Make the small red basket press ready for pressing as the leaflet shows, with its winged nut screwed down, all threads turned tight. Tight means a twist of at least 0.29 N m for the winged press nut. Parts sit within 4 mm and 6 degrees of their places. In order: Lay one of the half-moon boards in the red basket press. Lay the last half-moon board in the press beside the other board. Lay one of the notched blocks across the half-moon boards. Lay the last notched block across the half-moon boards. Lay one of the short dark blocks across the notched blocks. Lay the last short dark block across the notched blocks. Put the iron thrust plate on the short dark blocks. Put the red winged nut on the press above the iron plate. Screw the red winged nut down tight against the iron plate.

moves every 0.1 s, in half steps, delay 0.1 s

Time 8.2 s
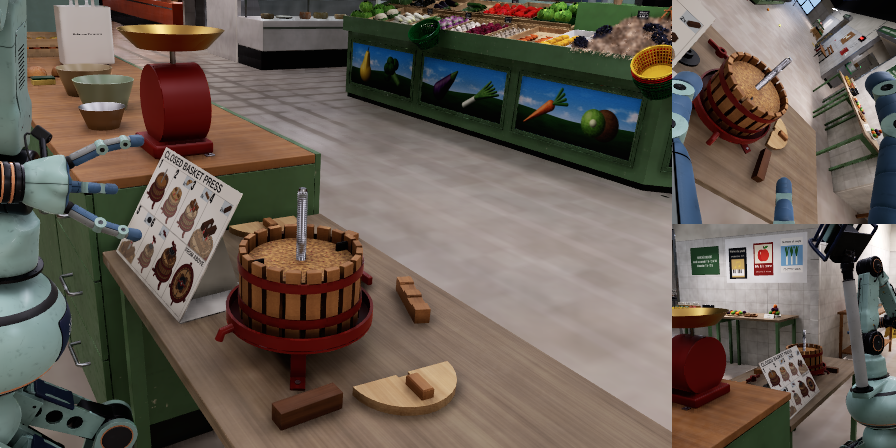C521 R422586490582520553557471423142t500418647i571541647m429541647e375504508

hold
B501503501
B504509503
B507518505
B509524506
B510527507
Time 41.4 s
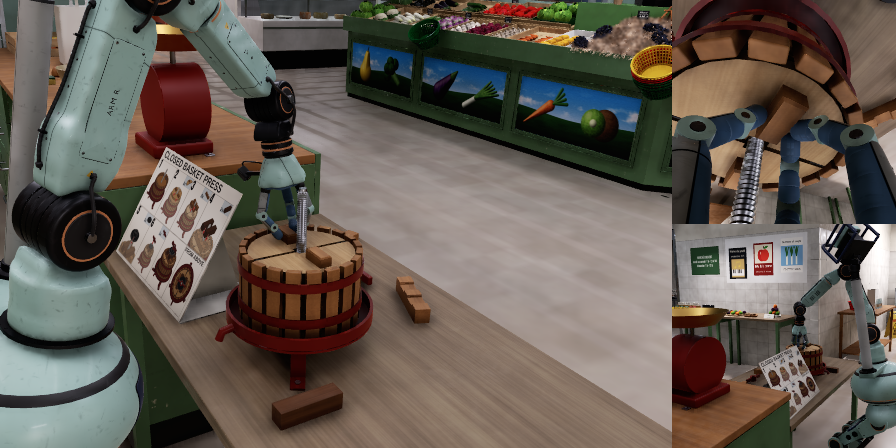C521 R485623545517598491584490553020t500474647i507512641m492512642e432507496

Rt500495500i519504505m486503504
Rt500501500i511501504m490501503
Rt500502500m494500502
Rt500502500m496500501
hold
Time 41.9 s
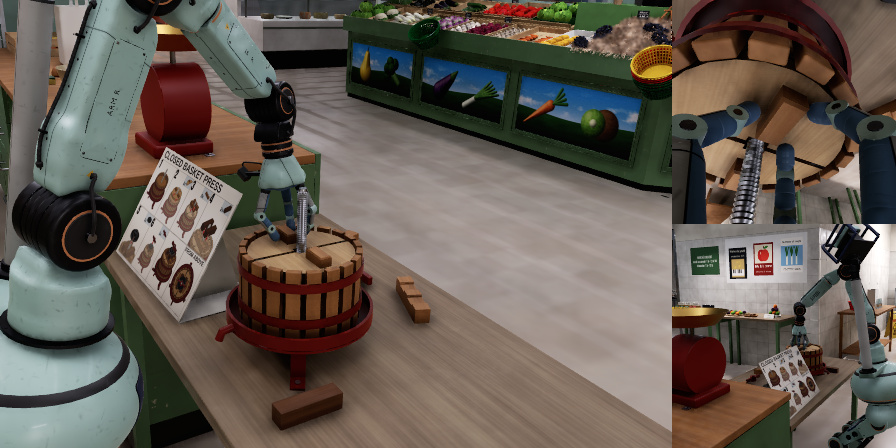C521 R485623545517598491584490553046t500469647i527516647m475515647e432507496

hold
R500494500
R502484502
R513468509502500498500
R529452516504502494500t500494500i505502500m495503500
R556444526513504489500t500493500i506503500m493504500
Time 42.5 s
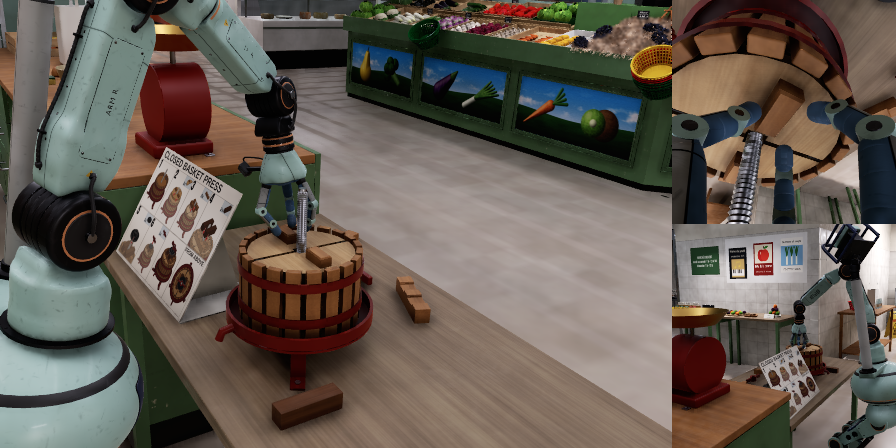C521 R487618546518598492584489553046t500469647i527516647m474515647e431507494

R581446536521506484500
R595456539528508480500t500497500
R598474536531510482500
R596500531533510486500
R596526529531510492500
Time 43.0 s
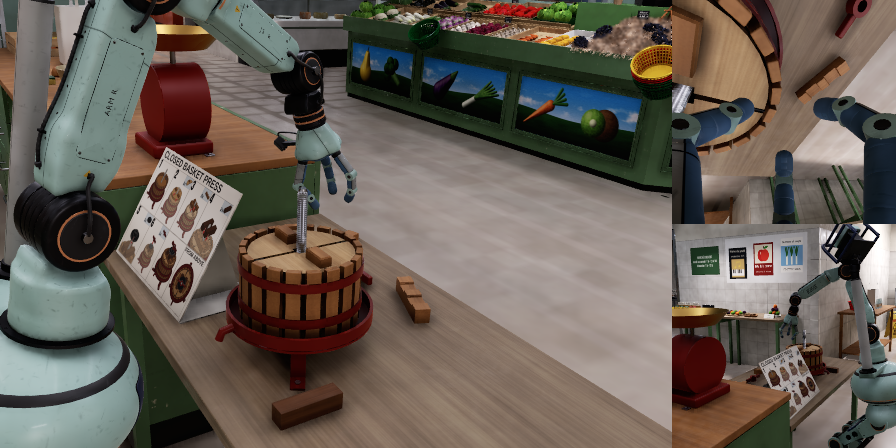C521 R507607555531595509584469543060t500462647i533519647m467519647e433507495

R592552527526510502500
R590572525523510508500
R587590521521510510500
R583598518519508513500
R583600516516508521500
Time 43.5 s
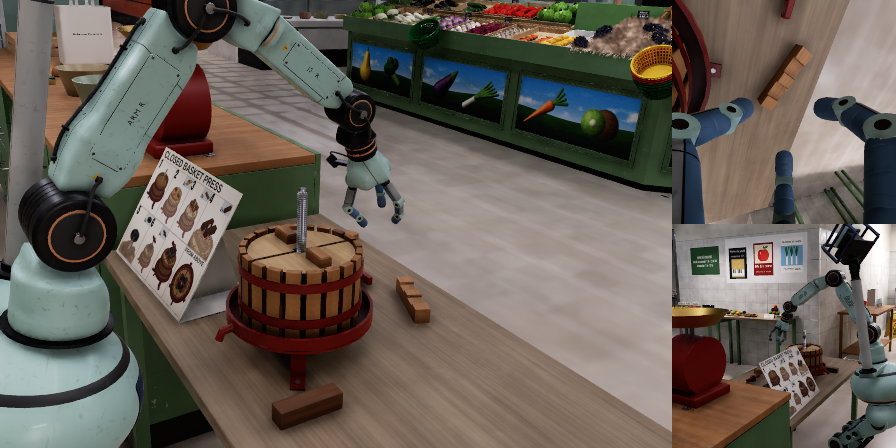C521 R532622562530591528589463526060t500462647i533519647m467519647e452519503

R583604516514508529500
R577598516510508533500
R569592515505506537500
R549578512502504532500
R530558506500502526500
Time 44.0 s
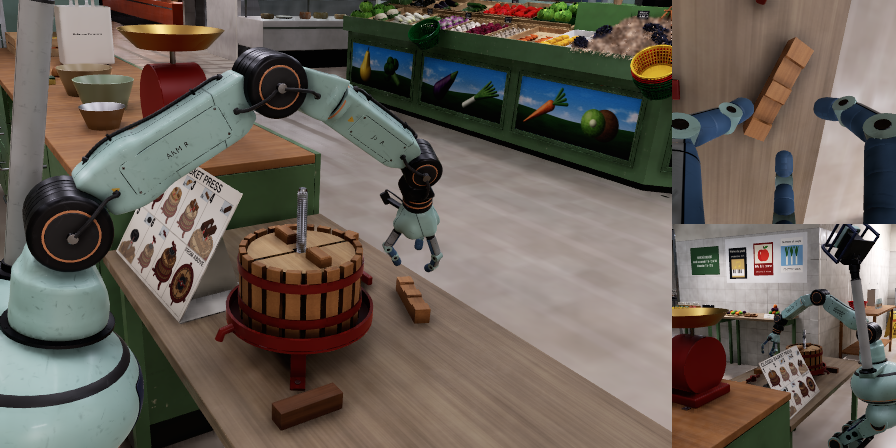C521 R553648567506593535598487517060t500462647i533519647m467519647e479550511

R512530503501502514500
R504516500
hold
R500502500500500500500
hold
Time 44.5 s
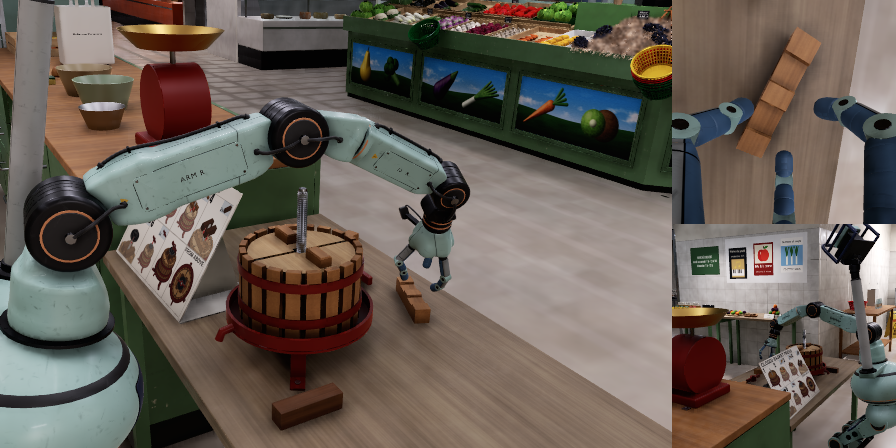C521 R557657568495593535599500515060t500462647i533519647m467519647e486566512

R500500500
hold
R500502500
R500506500
R500516500
R498528500
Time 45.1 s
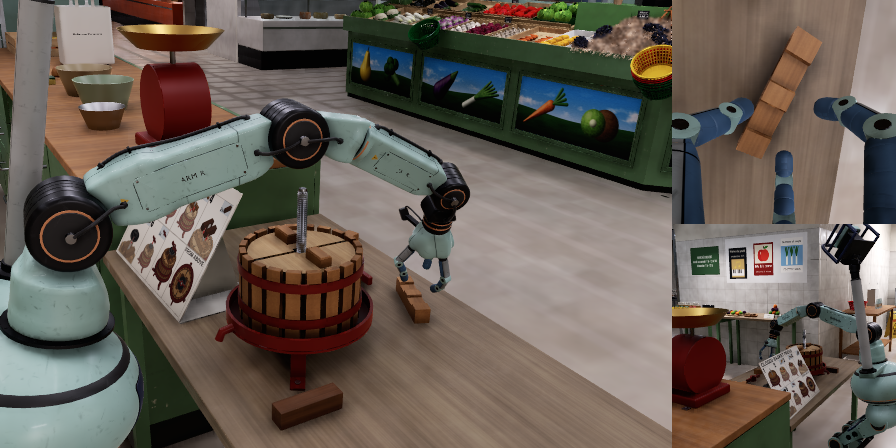C521 R557659568495593535599500515060t500462647i533519647m467519647e487567512

R500544500
R500552500t500501500i499499500m501499500
R500552500t500506499i492496498m507496498
R500542500t500505500i495497500m504497500
R500528500t500505500i496498500m504498500
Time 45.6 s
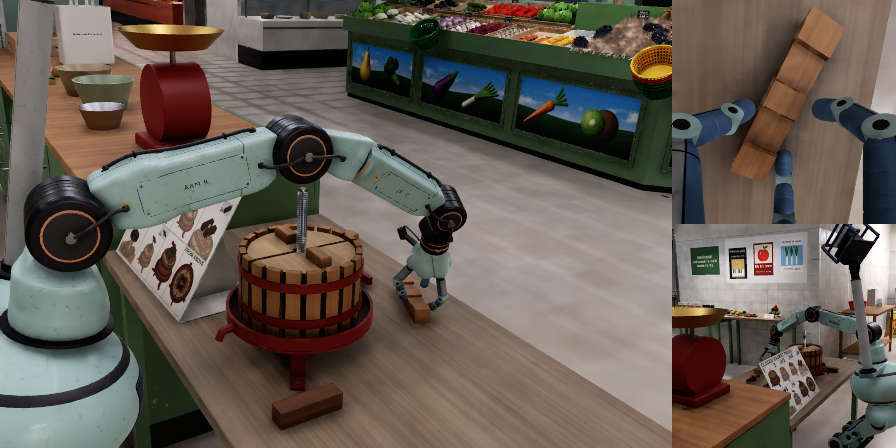C521 R556670568494593535599500515054t500465646i529517646m470517646e488573513

R502512500t500504501i497498501m503498501
Rt500505500i496498500m504498500
Rt500499500i496497500m504498500
Ri500500499m505497500
R498500500500498500500i501500500
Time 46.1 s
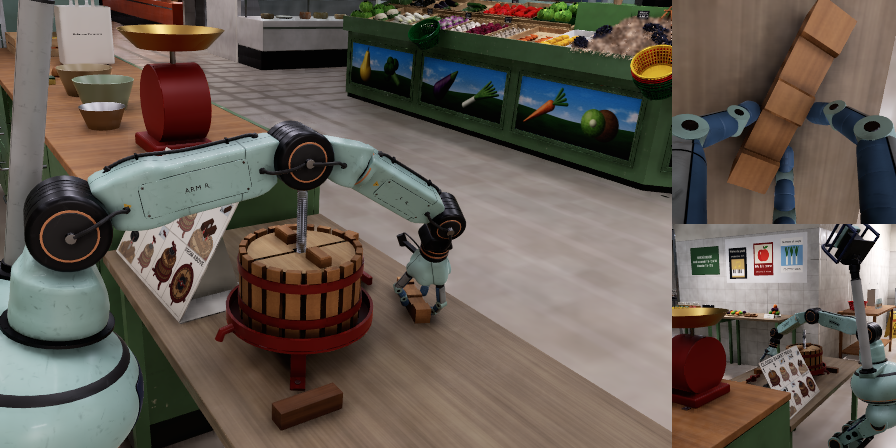C521 R557673568495593535599500515046t500467647i525515647m474516647e489576513

Rm504497500
R500500500t500505499i495497499m505497498
Rt500514496i484490494m514491493
Rt500522492i475485487m522486487
Rt500524490i477485486m522485486
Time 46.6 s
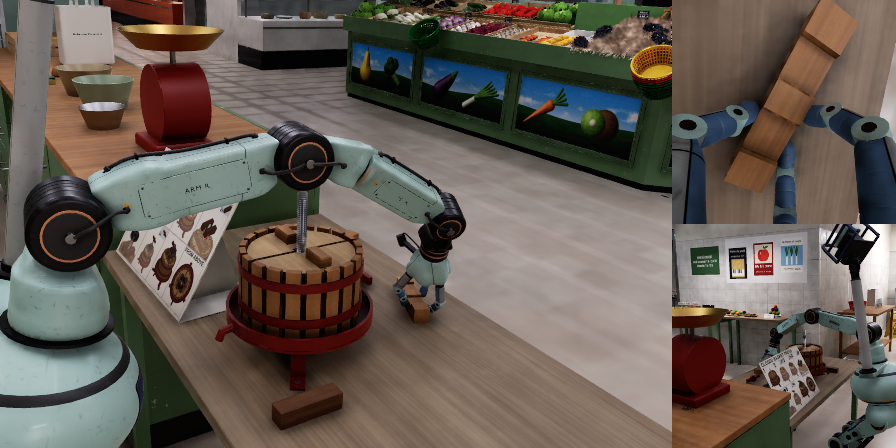C521 R556673568494593535599500516036t500468647i519513645m482513645e489576513

Rt500526489i485486490m516485489
Rt500525490i489486493m512486492
Ri490487493m511486492
hold
R500496500
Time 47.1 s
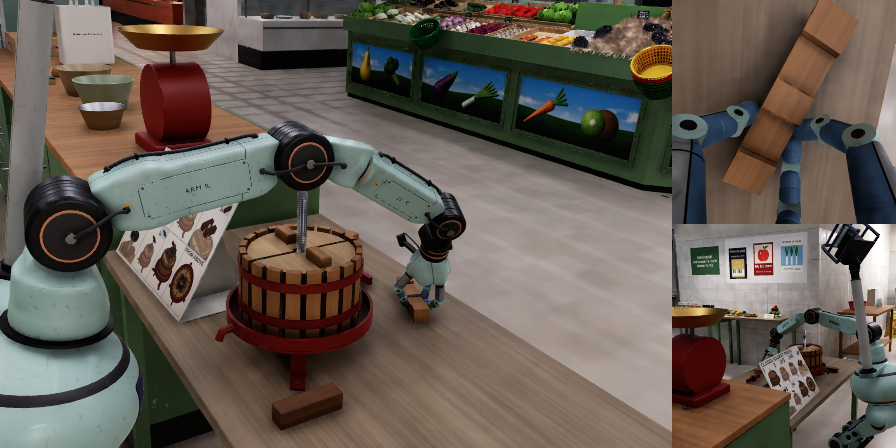C521 R556673568494593535599500516024t500468647i508512641m493512641e489576513

R500492500500498498500
R498480500503492490500
R498464500503484482500
R498442500502472472500
R498424500503460462500i491486492m508485492
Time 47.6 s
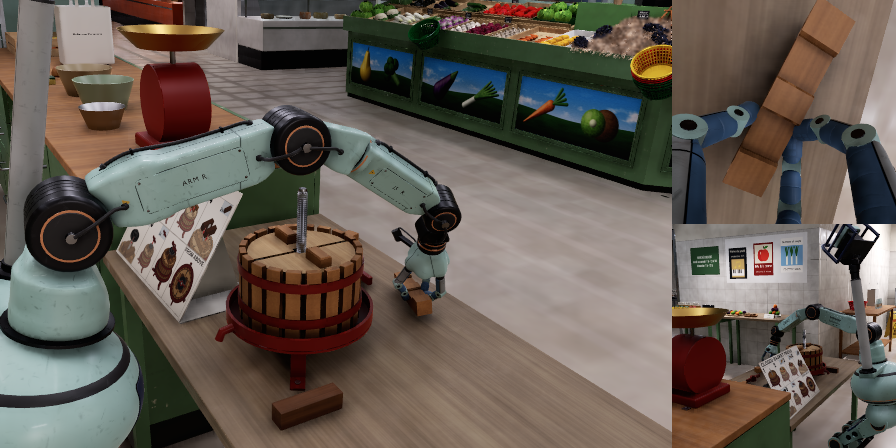C521 R556665568502593537595487528024t500468647i508512641m494512641e486565512

R496400500500448452500
R496384498494438445500
R496376500488434443500
R498370500482434442500
R496372500476436446500
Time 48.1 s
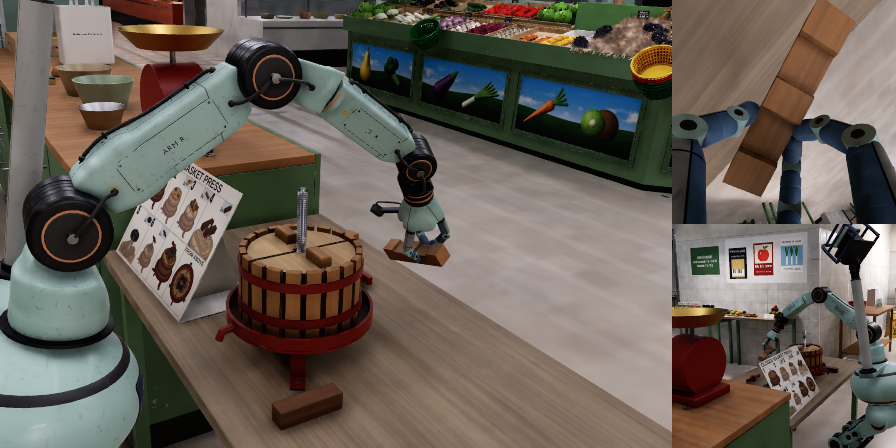C521 R556637568525589539554454570024t500468647i507512641m494512641e474542509

R498372502472436450500
R498370504465434455500
R494372502459434461500
R477380492457434465500
R455394481454438468500i491485492m508484492
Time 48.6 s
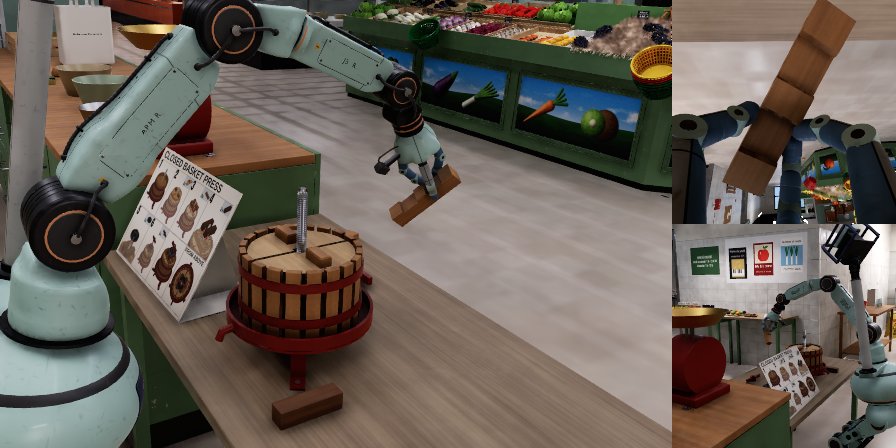C521 R555602568540586532482473595024t500468647i507512641m494512641e459524505

R428410470452436470500
R407430461450436472500
R397456456450436478500
R393476454445436484500
R395490454442436492500
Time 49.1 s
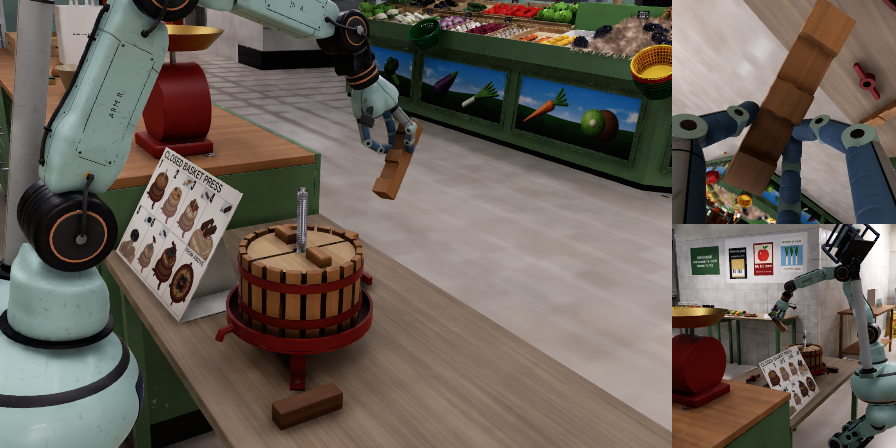C521 R530582556548586517425529560024t500468647i507512641m494512641e434507493

R393498454438434499500
R395502454437436507500
R393502454437436511500t500524491i491484491m507483492
R391504452439436517500
R391506452444440522500
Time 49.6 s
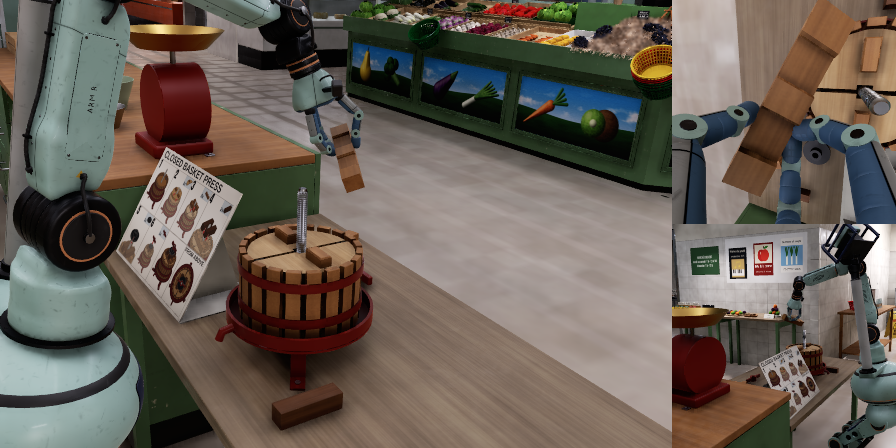C521 R501581543540591493409539484024t500468647i507512641m494512641e421502483

R395516454454452523500
R401530456462464521500t500525490i491487492m510487492
R422554466475476518500
R446578478485488513500
R473590488
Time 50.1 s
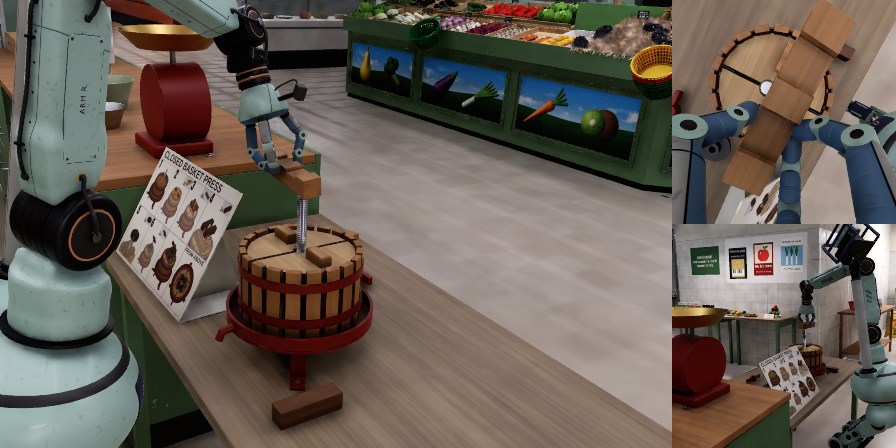C521 R479590533532592477416516448024t500468647i507512641m494512641e417502477

R490592495498498502500
R498582500
R498572500
R498548500
R500524500
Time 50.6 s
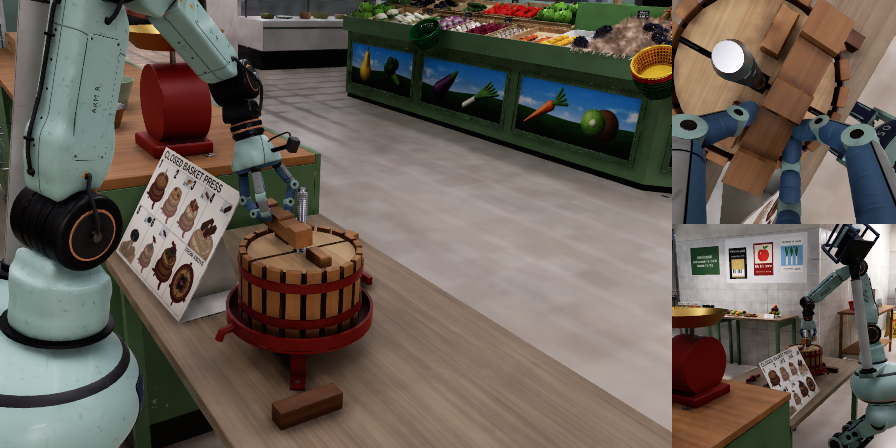C521 R477612532531592475417513446024t500468647i507512641m494512641e422503485

hold
hold
hold
hold
R502500500498500502500
R504502500496500502500
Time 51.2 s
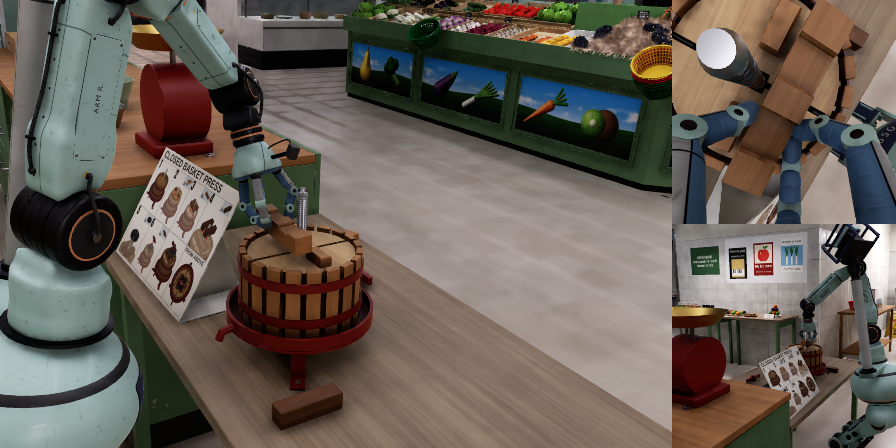C521 R477614532530592475417513446024t500468647i507512641m494512641e423503487

R506504500492500503500
R506506498490498503500
R506512498
R502514500496500502500
R500520500
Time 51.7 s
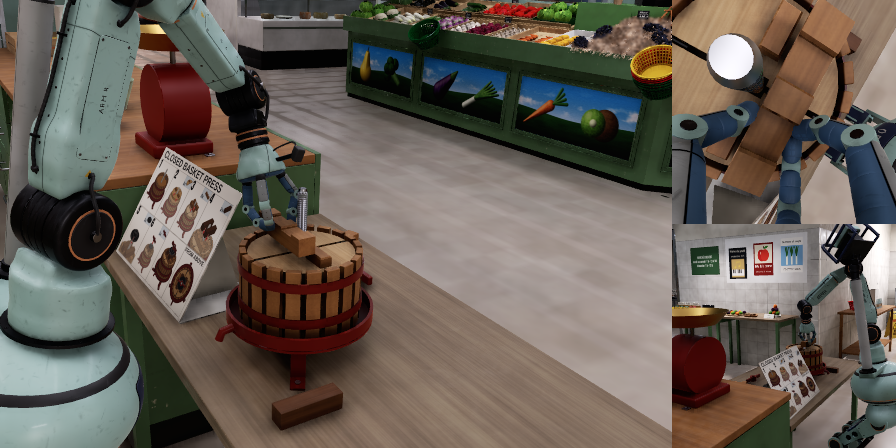C521 R478616531528591470417508445024t500468647i507512641m494512641e426504491

R500524500500500500500
R500522500
R500516500m509486492
R500510500
R500504500
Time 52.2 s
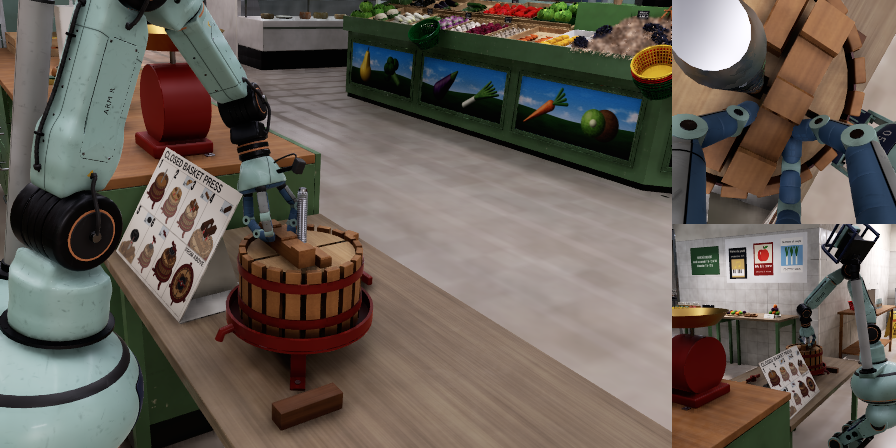C521 R478621531528591469417507445024t500468647i507512641m494512641e428506494

hold
R500500500
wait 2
R500496500
R500494500
R500494500
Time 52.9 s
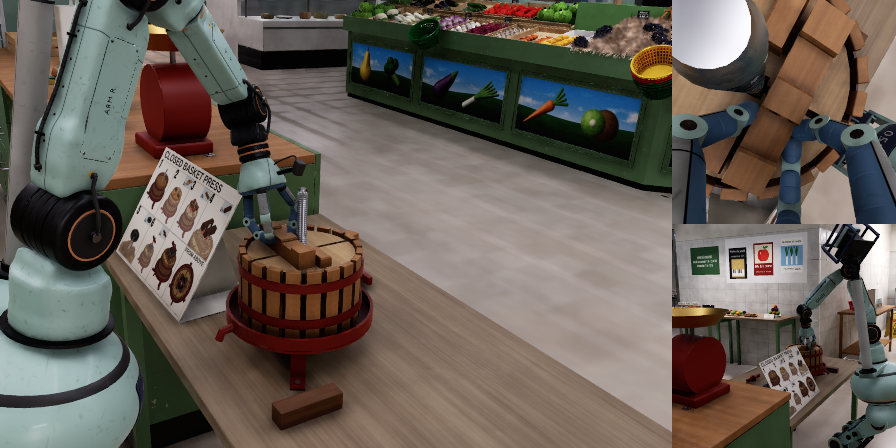C521 R478621531528591470417507445024t500468647i507512641m494512641e428506494

R500494500
hold
hold
hold
R500500500500500498500
R500502500500500496500
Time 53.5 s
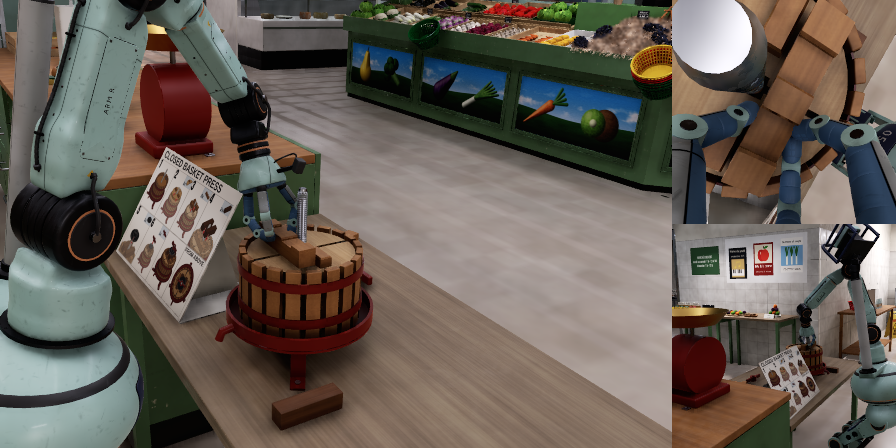C521 R478621531528591470417507445024t500468647i507512641m494512641e428506494

R500504500502500494500
R498504500504500494500
R498502500502500494500
R500502500
hold
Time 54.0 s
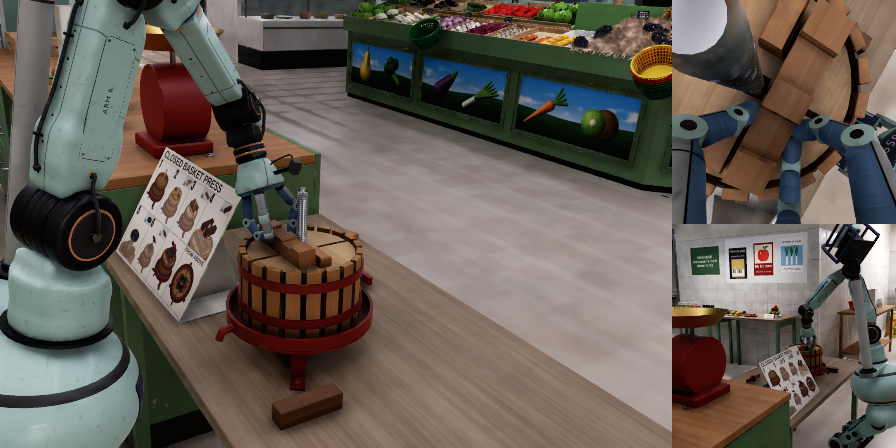C521 R478622531532590471417512445024t500468647i507512641m494512641e427505493

hold
hold
R500500500
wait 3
R500498500
R500496500
R500494500
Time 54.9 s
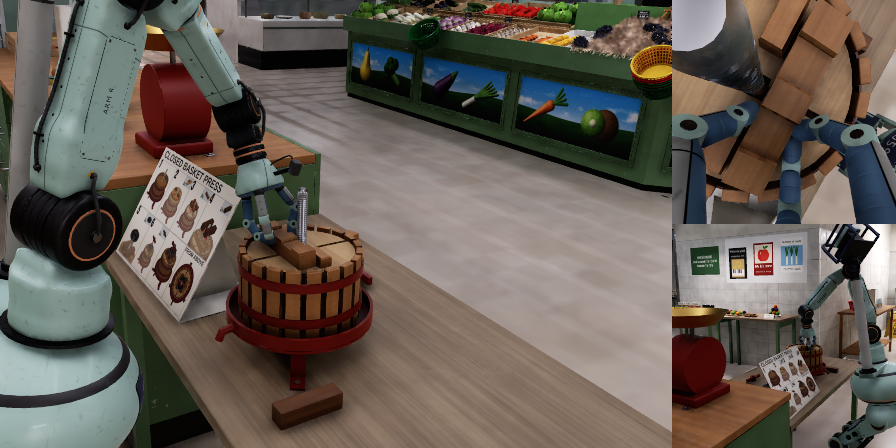C521 R479622531532590471417512445024t500468647i507512641m494512641e427505493

R500494500
R500496500
hold
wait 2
R500500500500500502500
R500502500498500506500
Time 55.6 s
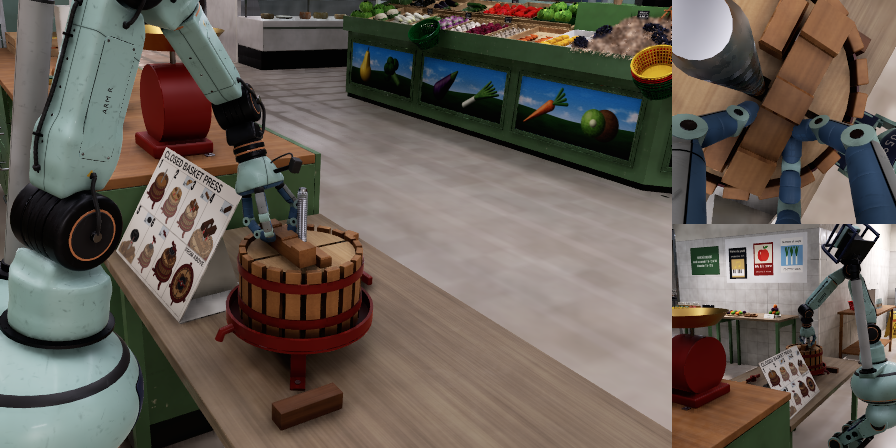C521 R479621531532590471417512445024t500468647i507512641m494512641e427505493

R500502500495500508500
R500502500498500506500
hold
R500500500m508485491
R500502500
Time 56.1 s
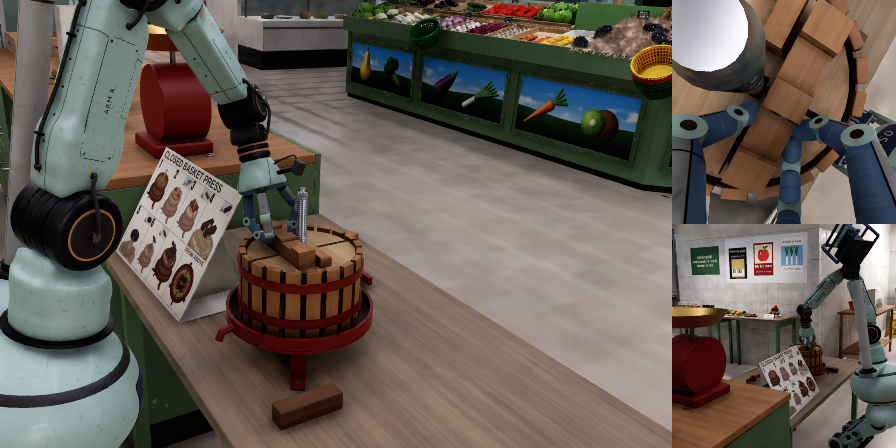C521 R478622531528591470417507445024t500468647i507512641m494512641e428506494

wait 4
R500500500
hold
hold
R500498500
R500494500
R500492500
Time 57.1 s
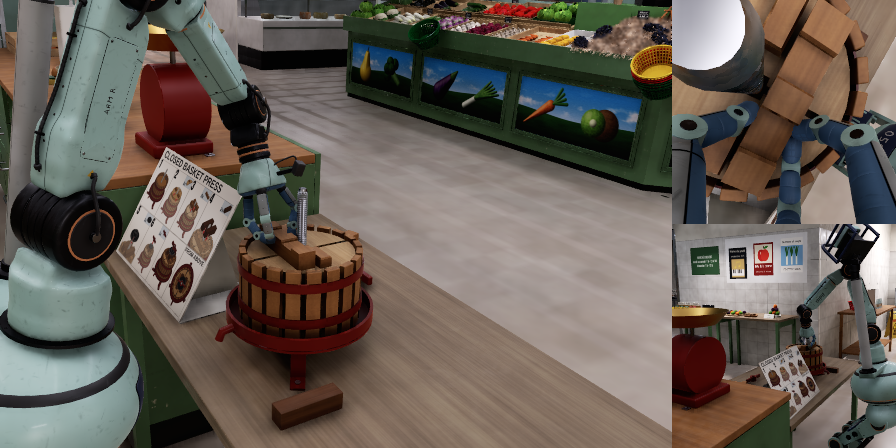C521 R478622531528591470417507445024t500468647i507512641m494512641e428506494

R498494500
hold
hold
hold
hold
R500502500500500496500
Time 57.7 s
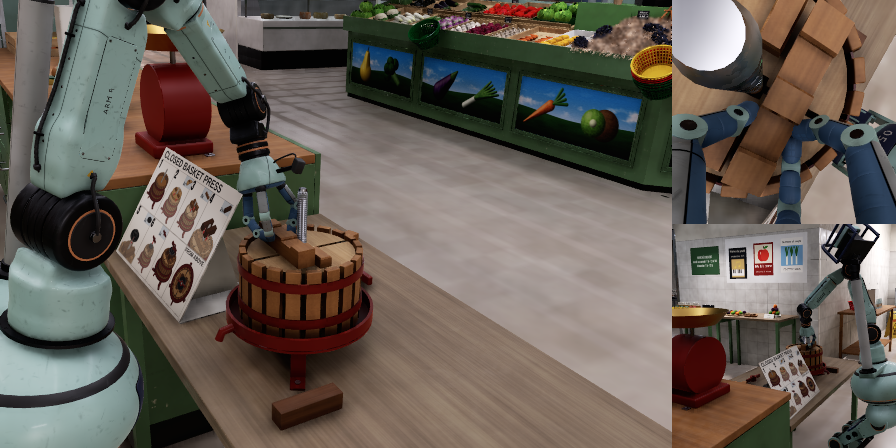C521 R478621531528591470417507445024t500468647i507512641m494512641e428506494

R500504500500500494500
R500504502501500492500
R500502502
R500502500500500496500
hold
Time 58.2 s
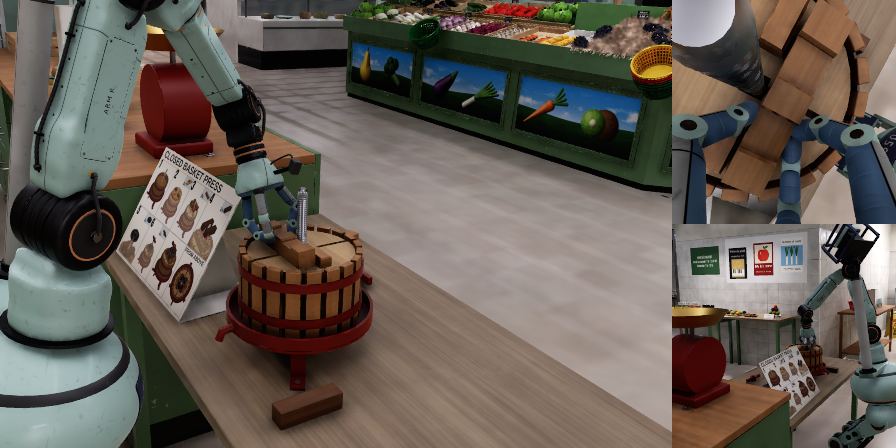C521 R478622531532590470417512445024t500468647i507512641m494512641e428506494

hold
R500500500
hold
hold
R500500500
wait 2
R500500500t500513496i495493496m505493497
Rt500501500i499500500m501500500
Rt500498500i502501500m498501500
Rt500496499i504502500m496502500
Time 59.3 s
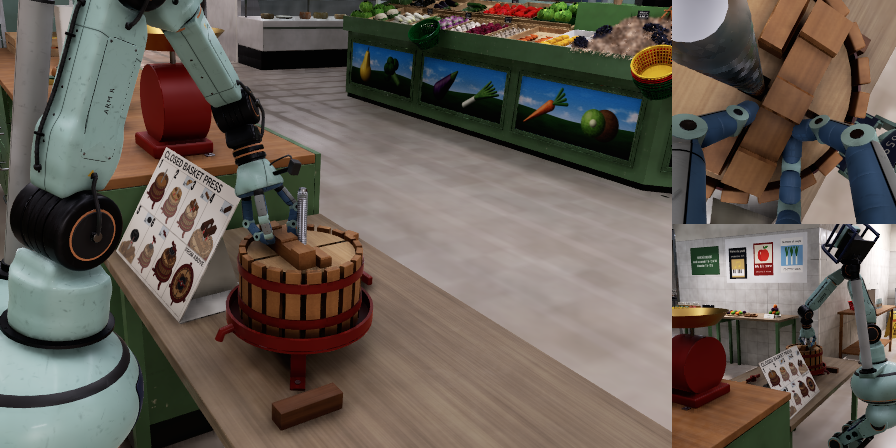C521 R478622531533590470417512446026t500466647i507512641m494513641e428506494

Rt500491499i517507502m483507502
Rt500490499i521507504m476507504
Rt500495500i519505504m480505504
Rt500503500m488502503
Rt500506500i506500502m494500502
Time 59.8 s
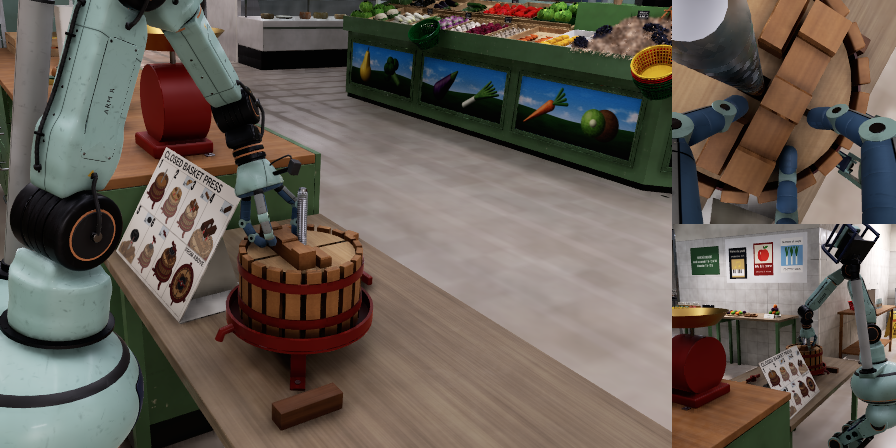C521 R478622531533590470417512446056t500456646i526519645m474519644e428506494

Rm493500502
Rm492501503
Ri501500500m491501502
Rm490501503
R502502500502500500500m489501503
R502496500m488502503
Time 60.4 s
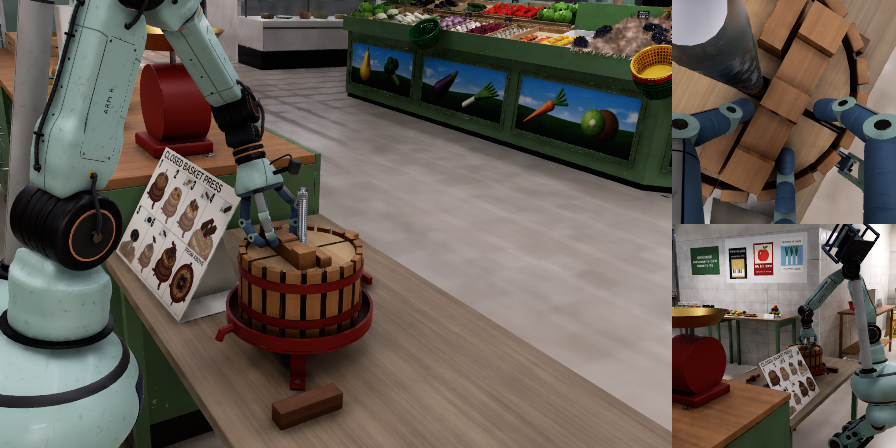C521 R478622531533590470417512445056t500462646i532519647m472518645e427506494

R500484502506502498500m488502502
R498466504512504497500m489502501
R497450512524508496500t500499500i501500500m498501499
R496440528537514495500m504500499
R498444550542518495500m506500499
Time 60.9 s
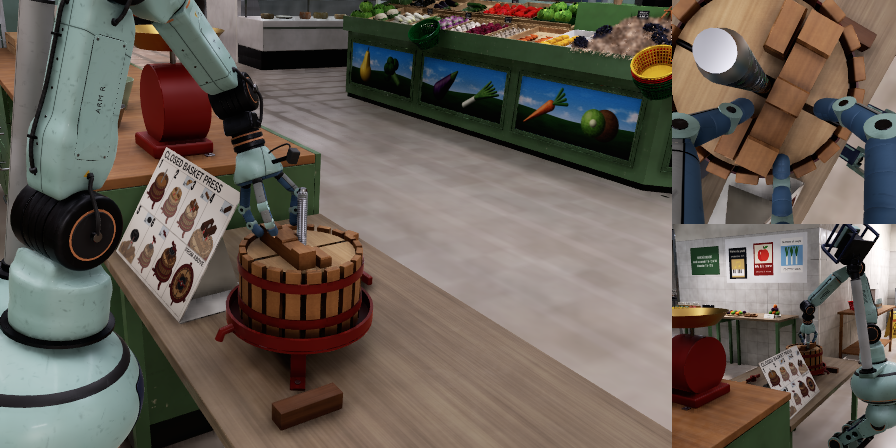C521 R478615533534592479416520450064t500462646i532519646m460520648e423503486

R502452578548522498500
R505470599550524500500
R508492609550524500500
R511518613546526503500
R515546615540526507500
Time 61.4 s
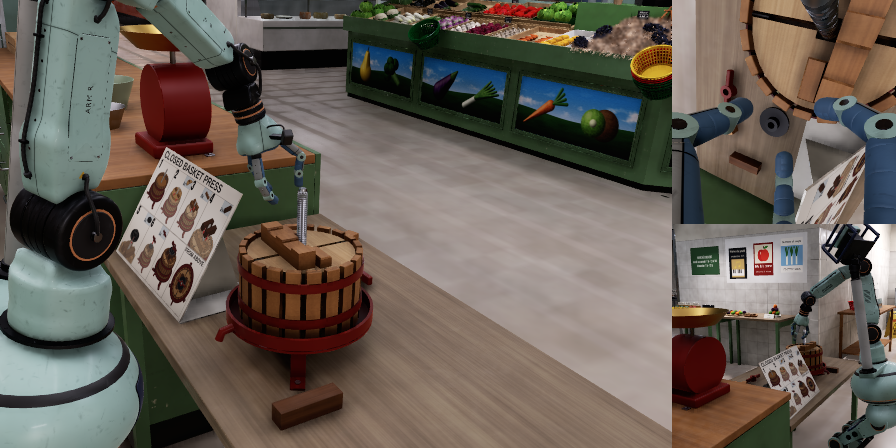C521 R479604556535593513409537481062t500461646i533519646m466520647e420502482

R519566614533526509500
R524574610529526510500
R526578608529526512500
R528578606527526514500
R530580607525526516500
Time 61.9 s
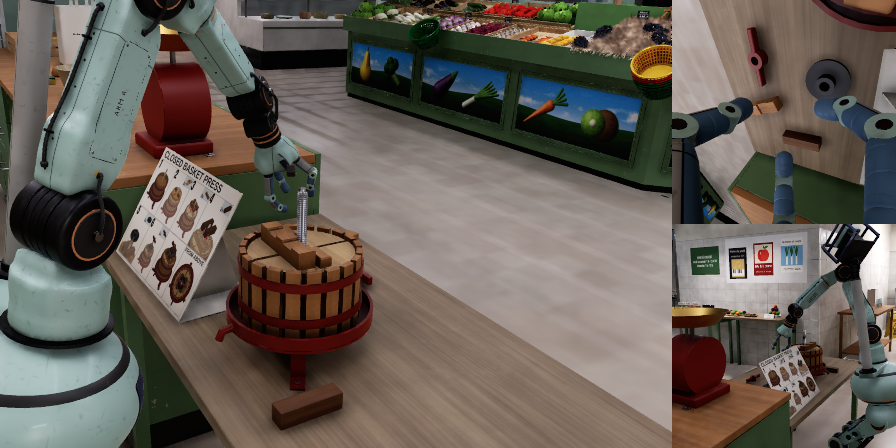C521 R484621587533589533406529516062t500461646i533519646m466520647e433510505

R532580605519528515500
R536578603513528517500
R539574599507528519500
R543572600503528518500
R543564598501528518500
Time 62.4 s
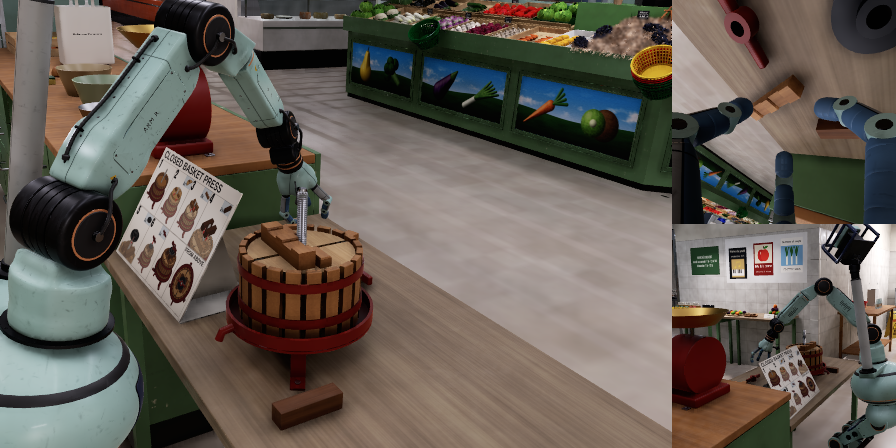C521 R494643618527589536412508546062t500461646i533519646m466520647e448537535

R541556595499526516500
R537546587495520512500
R529534568495514508500
R520524548498508504500
R512514529
